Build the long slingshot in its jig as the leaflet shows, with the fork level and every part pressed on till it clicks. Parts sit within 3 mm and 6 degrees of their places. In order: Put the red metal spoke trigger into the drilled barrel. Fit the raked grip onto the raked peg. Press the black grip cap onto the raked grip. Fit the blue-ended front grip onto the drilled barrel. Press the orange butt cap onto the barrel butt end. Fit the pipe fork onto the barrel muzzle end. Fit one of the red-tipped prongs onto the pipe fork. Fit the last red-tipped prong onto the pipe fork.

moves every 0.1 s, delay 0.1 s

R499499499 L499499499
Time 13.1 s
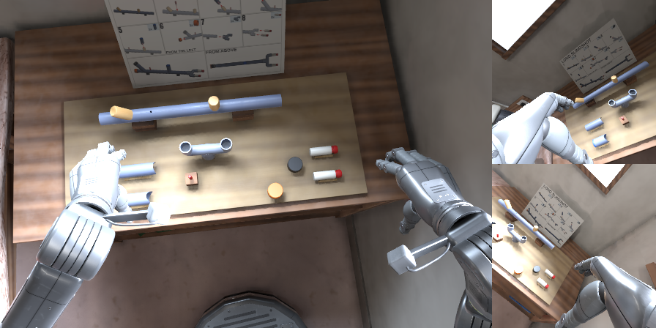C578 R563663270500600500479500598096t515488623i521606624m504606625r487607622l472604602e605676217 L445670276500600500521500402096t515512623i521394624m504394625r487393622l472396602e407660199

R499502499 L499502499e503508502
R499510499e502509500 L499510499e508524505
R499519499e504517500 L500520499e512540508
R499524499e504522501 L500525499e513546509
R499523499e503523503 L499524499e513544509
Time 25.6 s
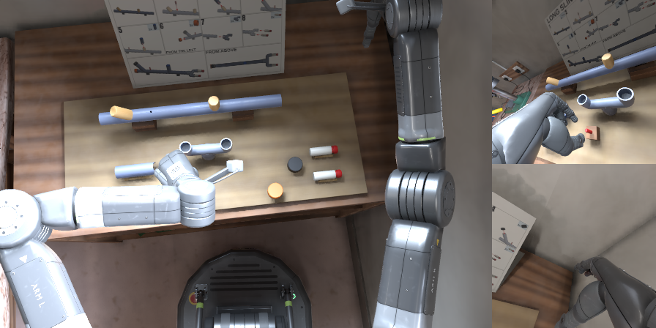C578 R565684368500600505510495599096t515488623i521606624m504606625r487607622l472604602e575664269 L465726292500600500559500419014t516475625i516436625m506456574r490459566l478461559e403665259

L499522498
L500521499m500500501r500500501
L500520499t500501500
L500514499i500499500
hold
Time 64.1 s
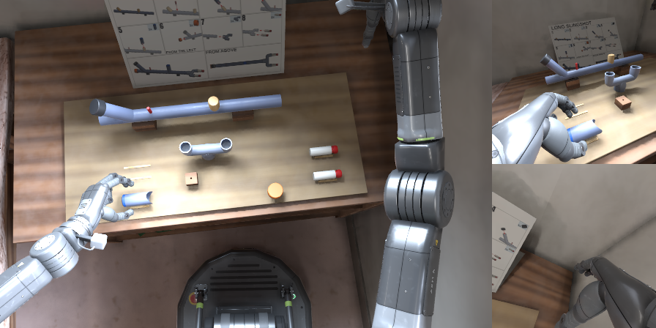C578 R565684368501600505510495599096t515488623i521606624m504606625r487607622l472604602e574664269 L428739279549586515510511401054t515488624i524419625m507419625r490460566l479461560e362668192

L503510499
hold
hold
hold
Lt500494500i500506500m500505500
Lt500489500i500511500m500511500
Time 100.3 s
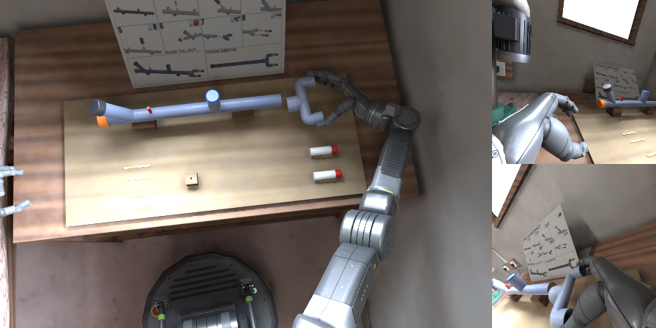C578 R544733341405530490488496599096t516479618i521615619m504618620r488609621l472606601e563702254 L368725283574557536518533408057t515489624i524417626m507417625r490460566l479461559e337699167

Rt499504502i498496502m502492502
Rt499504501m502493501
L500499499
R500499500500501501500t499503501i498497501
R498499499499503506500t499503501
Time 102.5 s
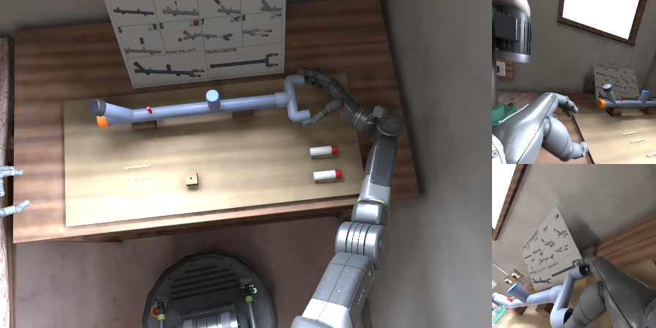C578 R537733342402520495494498600096t516480619i521615619m504619620r488609621l472606601e562710248 L368725283574557536518534408057t515489624i524417626m507417625r490460566l479461559e337699167

R490499498t499504501i497496501
Ri497497501m502493502
Rt500503501i498497501
R493499499t500503501i498496502m502492502
Rt500504501i498495502m502491502
R497500499
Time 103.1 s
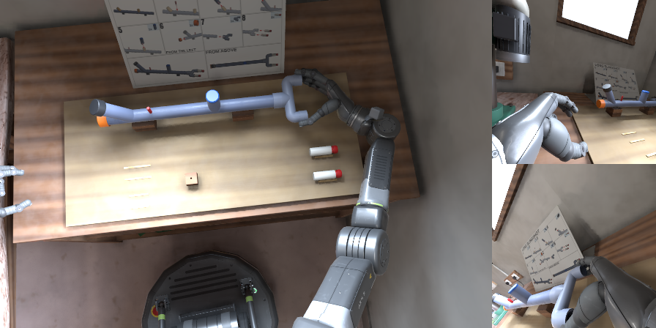C578 R535733341402519496495498600096t515480618i521616619m504619620r488609621l472606601e563712247 L369725283574557535518534408057t515489624i524417626m507417625r490460566l479461559e337699167

R501500500
R504499500t500506502i499494502
R506499500t499507503m502491503
R506499500t498508503
hold
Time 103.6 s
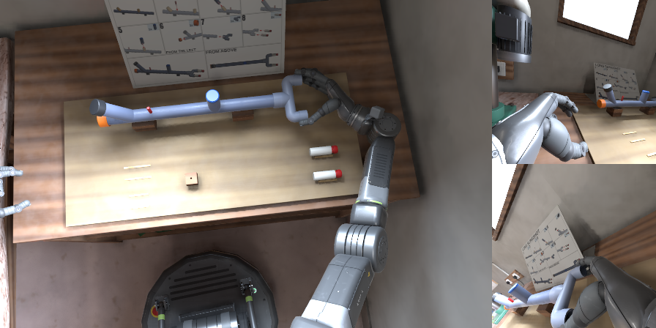C578 R535733342402519495494498600096t516480619i521615619m504618620r488609621l472606601e562711248 L368725283574557536519534408057t515489624i524417626m507417625r490460566l479461559e337699167

Rt498507502i498495502m502492502
hold
Rt497505501i498496502m503493502
R503499500t497503501i499498501m501496501
Rt500499500i500499500m500499500
R502499500t500499499i500500499m500501499r500501499l500501499
R501499499t500498499i500502499m500501499r500502499l500502499
Rt501498498i499503498m500502498r500503498l500503498
Rt504497498i499503498m500503498r500504498l500503498
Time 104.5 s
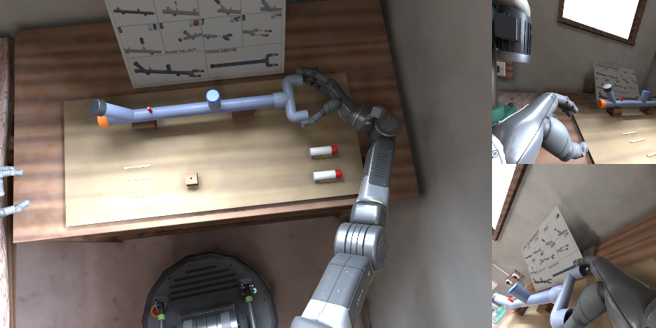C578 R536733342402519495494498600096t517478618i522616618m504620619r488610620l472607600e562711248 L368725283574557536518534408057t515489624i524417626m507417625r490460566l479461559e337699167

R505498500t499492495i499508494m500506494r500510493l500510492
R513496501t495489491i500512490m500508491r500518487l498514487
R520494501t497491493i500509493
R523495501r500508493l498506493
R518496501t500498498i500501499r500503497
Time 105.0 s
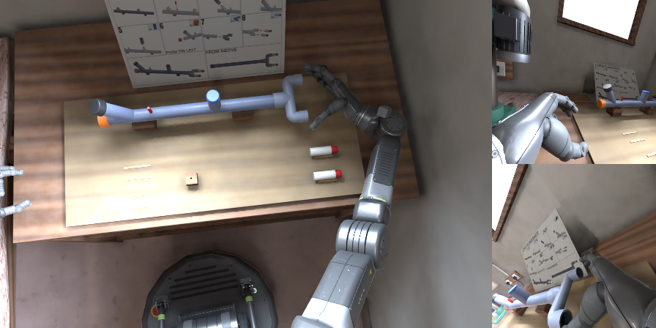C578 R540732342402519495495498600096t515466609i521628609m504628610r487627608l470622588e562708250 L368725283574557536518534408057t515489624i524417626m507417625r490460566l479461559e337699167

Rt500499498r500501499
hold
R500499499
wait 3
R500499499
R499499499
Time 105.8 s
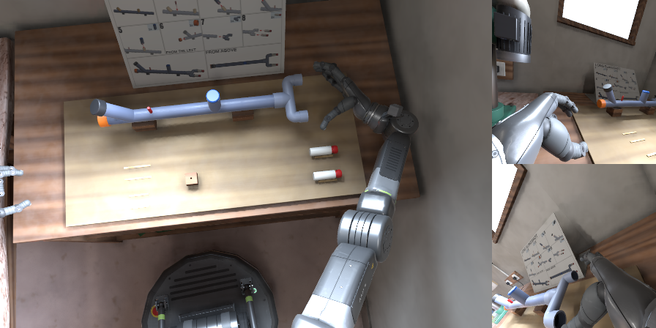C578 R545731342402519495494498600096t515465607i521629608m504629609r487630605l470622587e562704254 L368725283574557536518534408057t515489624i524417626m507417625r490460566l479461559e337699167

hold
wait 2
Rt500501501i500499501
Rt500505505i501494506m501497503r500491505l500501499
Rt501511510i502489510m502490509r500456510l501481514
Rt499518513i502481514m502482514r501420487l505440515
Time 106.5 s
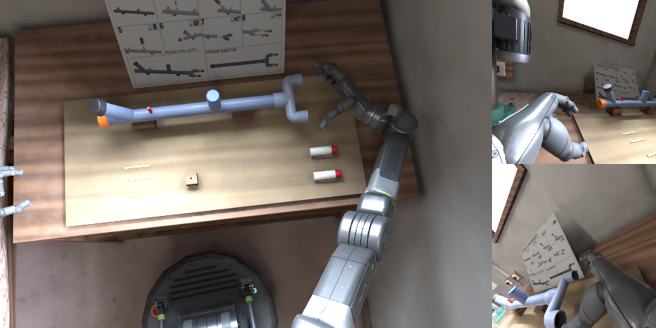C578 R544731342402519495494498600096t515466608i521627610m504629609r487628606l470622587e562704254 L368725283574557536518534408057t515489624i524417626m507417625r490460566l479461559e337699167

Rt498517511i502482511m502486511r502426464l508421487
Rt501512506m501486507r504459456l508441461
Rt501506502m501492503l504476460
Rm500495502l501497481
Rt499501500l500500494
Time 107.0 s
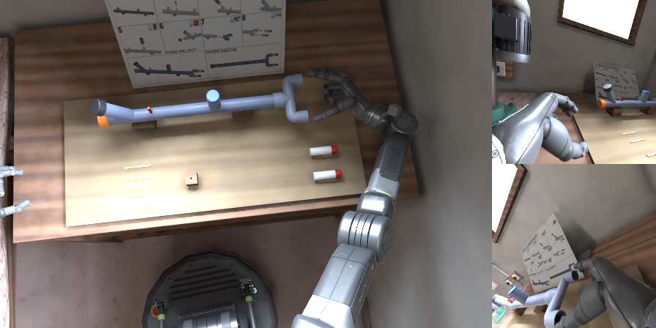C578 R544731342402519495494498600096t516487623i524606624m506608624r490541572l478539567e562704254 L368725283574557536518534408057t515489624i524417626m507417625r490460566l479461559e337699167

R501499499500500499500t499508502i500498501m500496501r500500496l501500497
R501499496500500496500t499514502i500492501m500491500
R502499493501500492500t500517501i500489501m500488500
R503498489501500486500t500513500i500488500m500488500
R504498486502500483500t500511500i500489500m500488500
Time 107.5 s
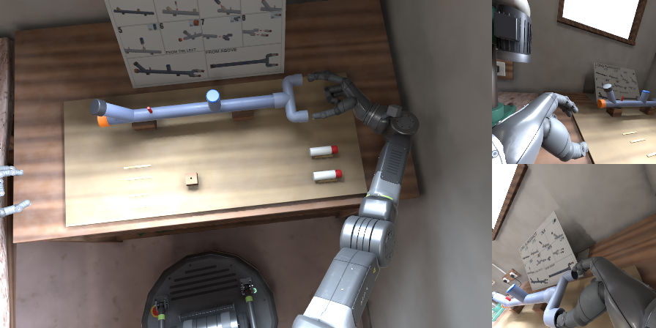C578 R545732341403524495494498600082t515501625i524597626m506598625r490540566l479539560e565706250 L368725283574557536518533408057t515489624i524417626m507417625r490460566l479461559e337699167

R504498483502500480500t500512500i500489500m500488500
R503498483502499480500i500488500m500488500e529495471
R503497483501499480500i500489500m500488500
R503498484501499480500t500503500i500495500m500495500
R503498484502500480500t500502500i500495500m500496500
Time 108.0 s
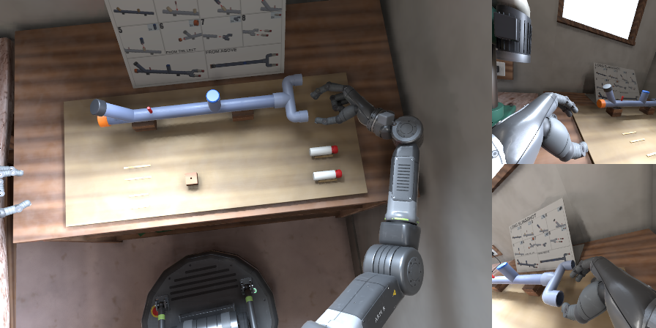C578 R547732334415553495493498600048t515516624i524579626m506579625r490540566l479539559e578706236 L368725283574557536518534408057t515489624i524417626m507417625r490460566l479461559e337699167

R503499483502500479500t500499500i500498500
R502499483502500479500t500507499i499495499m500495499r500500498l500501499
R502499484502499480500t500501500i500499500m500499500r500500499l500501500
R502499484501499480500t500507499i500496499m500497499r500500499l500500499
R502499483501499480500t500498500i500501500m500501500r500500501l500500501
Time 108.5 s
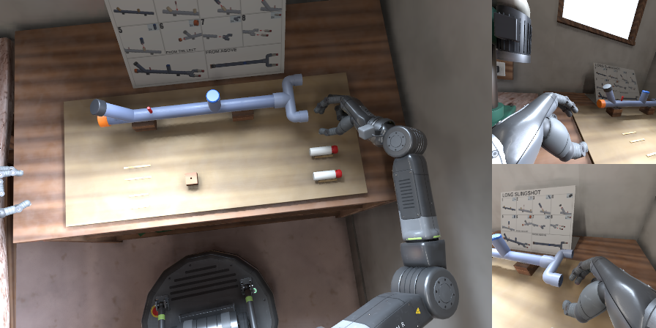C578 R549733326438579497492498600037t515521624i523573625m506573625r490540565l479539559e588698226 L368725283574557536518534408057t515489624i524417626m507417625r490460566l479461559e337699167

R502499483502500480500i500501500
R501500483502499479500
R502500484502499479500
R501500484501499479500
R502501484501500480500
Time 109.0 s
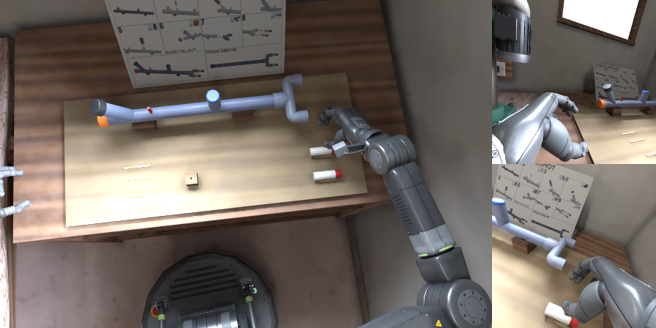C578 R551734319465594498490499600039t515519624i524574625m506574625r490540566l478539560e595685221 L368725283574557536518534408057t515489624i524417626m507417625r490460566l479461559e337699167

R501501485501500481500
R501501487501500484500
R501500491501500488500
R501499495500500493500
hold
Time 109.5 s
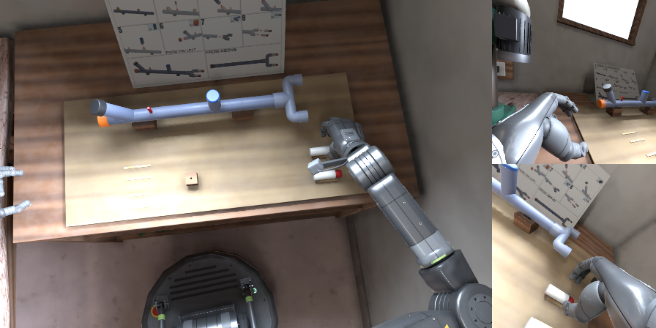C578 R553735311497600500490500600040t515519624i524574625m506574625r490540566l478539560e597679220 L368725283574557536518534408057t515489624i524417626m507417625r490460566l479461559e337699167

hold
hold
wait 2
R499500501
hold
hold
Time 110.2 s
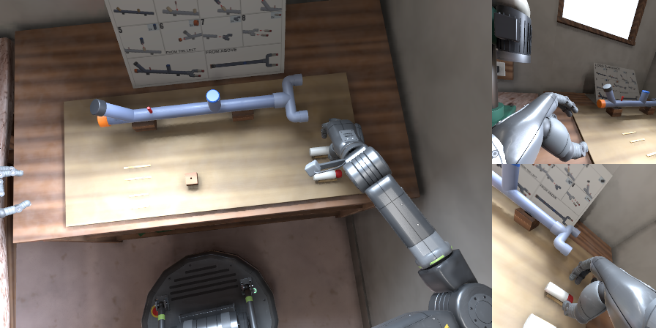C578 R553734311500600500490500600040t515519624i524574625m506574625r490540566l478539560e597680220 L368725283574557536518534408057t515489624i524417626m507417625r490460566l479461559e337699167

hold
R500507500
R500514500501500500500
R500520499
R500520500
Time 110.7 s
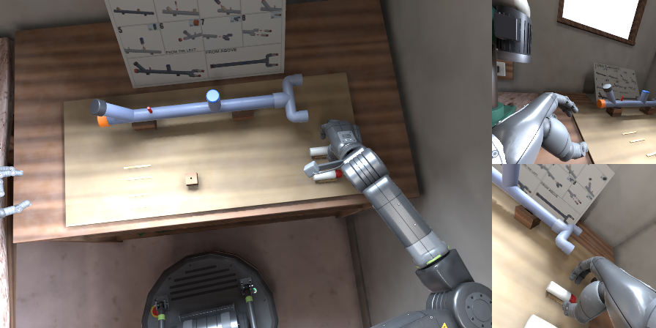C578 R553737311499600500490500600040t515519624i524574625m506574625r490540566l478539560e596681220 L368725283574557536518534408057t515489624i524417626m507417625r490460566l479461559e337699167

R500518500
R499515500
R500508500
hold
R500500500
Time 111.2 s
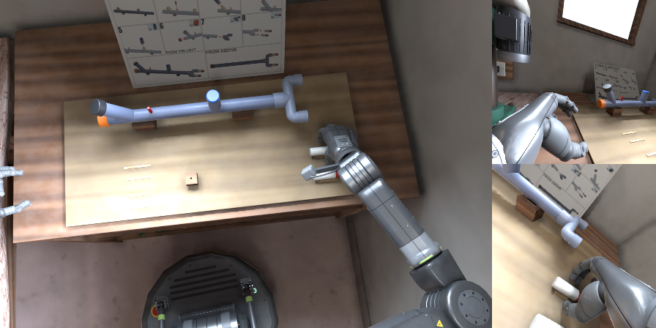C578 R553745311499600500490499600040t515519624i524574625m506574625r490540566l478539560e596685220 L368725283574557536518534408057t515489624i524417626m507417625r490460566l479461559e337699167

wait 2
R500500500500499499500t500505500i500495500m500495500
Rt500511500i500489500m500490500
R500499500t500511500i500489500m500489500
Rt500510500i500490500m500490500
Rt500497500i500495500m500496500
Rt500503499i500498499m500499499
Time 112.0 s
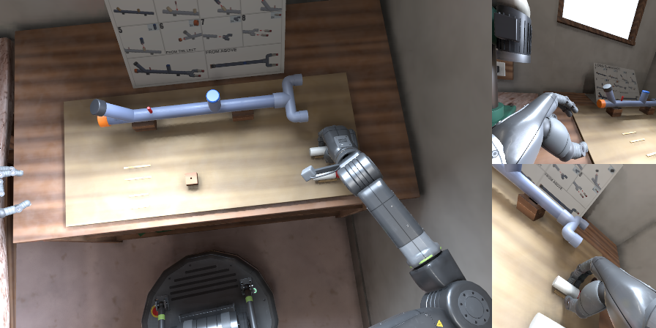C578 R553745311500600501489500599019t515529624i524563626m506563625r490540566l478539560e596685220 L368725283574557536518534408057t515489624i524417626m507417625r490460566l479461559e337699167

Rt502517495i499494498m500494497r500500497l500500498
R499498501t503529489i498490496m499490495l501500497
R499490504t504530488i497486495m499487494r500500497
R500481511t503529488i497484494m499485493r500500497l501501497
R502477525t503528489r500500497
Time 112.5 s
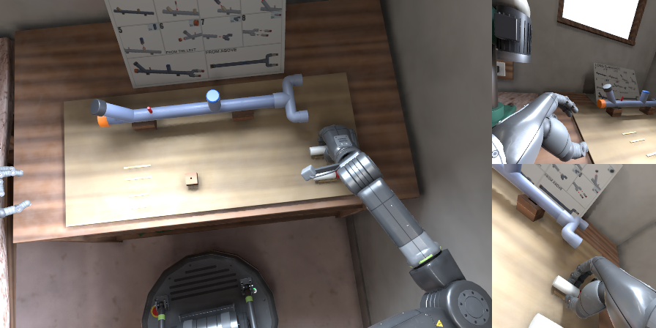C578 R553744311500600500489500599016t515531623i523562625m506562625r490540563l479539557e595685220 L368725283574557536518534408057t515489624i524417626m507417625r490460566l479461559e337699167

R502479539t503527489m499486494r500500497l500500498
R502483550t503526490i498485495r500500497l500500498
R502485553t503525491i499486495m500488495l500500498
R501486554t502524491i499487495m500489495r500501497l500501498
R500487553t502523492l500501498
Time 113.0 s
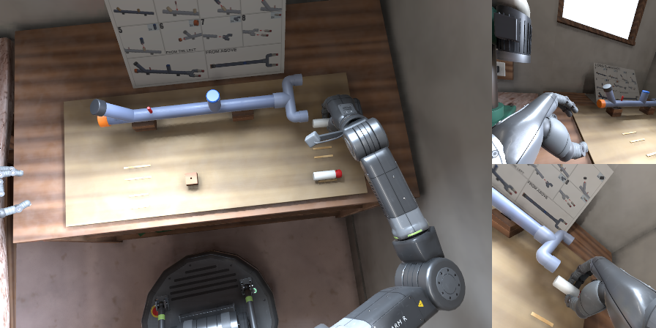C578 R554735330500600500489500599016t515531624i523562625m506561625r490540559l479540553e586695233 L368725283574557536518534408057t515489624i524417626m507417625r490460566l479461559e337699167

R496492552t502522492i498488496m499489496
R492497549501500499500t502521493m500490496r500501499l500501499
R489501539i498489497
R490502527501500499500i498489496r500501499
R494503513t502520493r499501499
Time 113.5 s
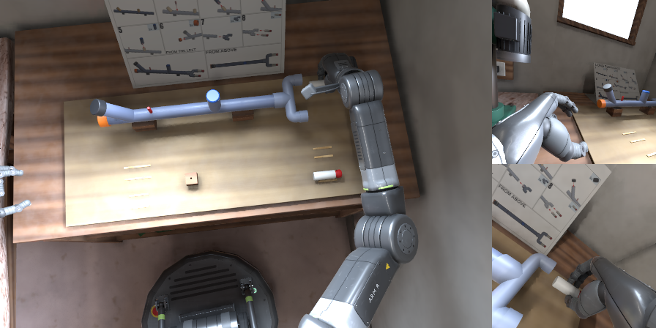C578 R552732352500600500489500599016t515530624i524561625m506562625r490542557l478542551e568696254 L368725283574557536518533408057t515489624i524417626m507417625r490460566l479461559e337699167

R499501505i498490496
Rm499491496
hold
R500499499t502522492i498489496m499490495
hold
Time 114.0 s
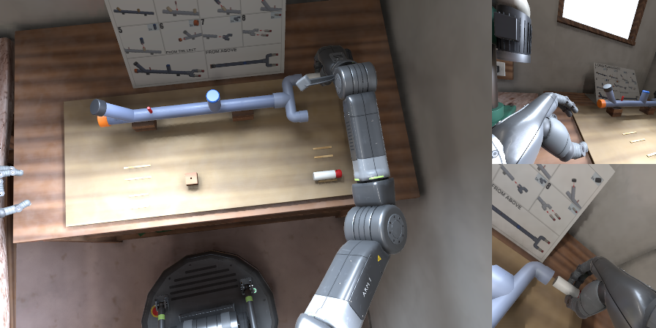C578 R550733357501600500489500599016t515530624i523562625m506562625r489542556l478542551e565696257 L368725283574557536518534408057t515489624i524417626m507417625r490460566l479461559e337699167

hold
R501499498t502523492i499488496m500489496
Rt502524492i499487496
Rt502524491m500489495
Ri498488496
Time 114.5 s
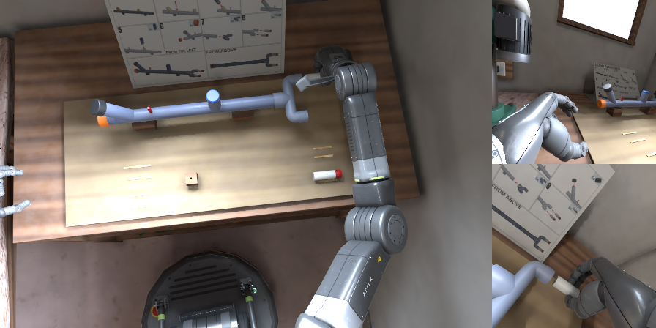C578 R550733357501600500489500599016t515531624i524561625m506562625r489542556l478542551e565696257 L368725283574557536518533408057t515489624i524417626m507417625r490460566l479461559e337699167

Rt502522492m499489495
hold
R498499499500500501500t502520493i498489496m499490496
R495499498499501502500
R491499498499502502500
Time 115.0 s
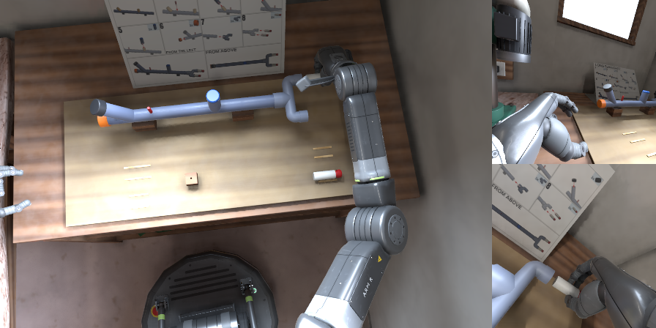C578 R550733357500600500489500599016t515530624i523561625m506562625r489542556l478542551e565696257 L368725283574557536518533408057t515489624i524417626m507417625r490460566l479461559e337699167

R489499498
R491499498
hold
R499499499
hold
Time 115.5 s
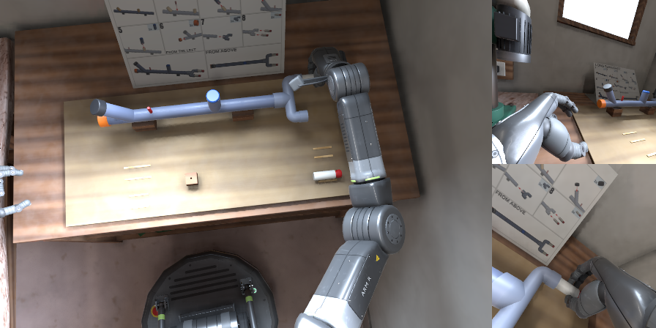C578 R546733356499600499491500600016t515530624i523561625m506562625r489542556l478542551e564697257 L368725283574557536518533408057t515489624i524417626m507417625r490460566l479461559e337699167

hold
R495499499
R489498498
R486499497
R488499498
R492499498
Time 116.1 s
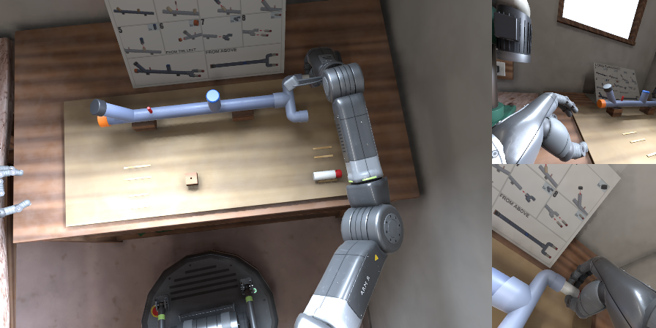C578 R542733356499600500491500600016t515530624i523561625m506562625r489542556l478542551e564697257 L368725283574557536518533408057t515489624i524417626m507417625r490460566l479461559e337699167

hold
hold
R497499499
R501499499
R505498500
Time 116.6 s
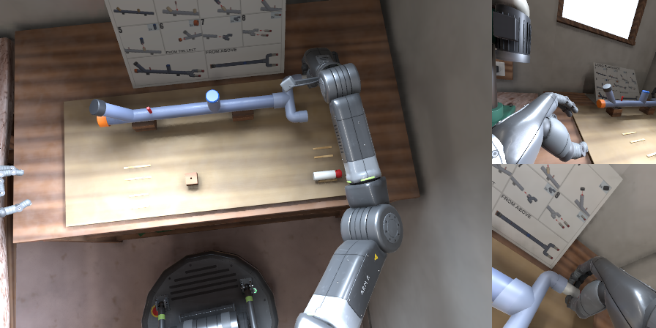C578 R542733356499600499491500600016t514530624i523561625m506562625r489542556l478542551e563698257 L368725283574557535518533408057t515489624i524417626m507417625r490460566l479461559e337699167

R506498500e504496499
Re503496499
hold
hold
hold
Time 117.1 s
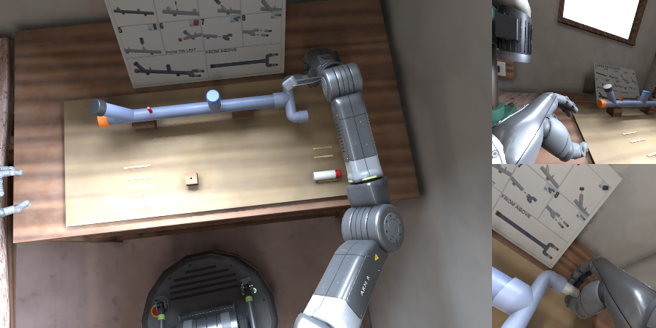C578 R542733356499600499490501600016t515530624i523561625m506562625r489542556l478542551e564697257 L368725283574557536519533408057t515489624i524417626m507417625r490460566l479461559e337699167

R501499499t501510497i499495498m500495498
R500499499t499500500i500499500m500499500
Rt500499500i500501500m500501500
Rt500499500i500502500m500502500
Rt500499500i500502500m500502500
Rt500498500i500503500m500503500
Rt500492500i500509500m500509500r500500503l501498502
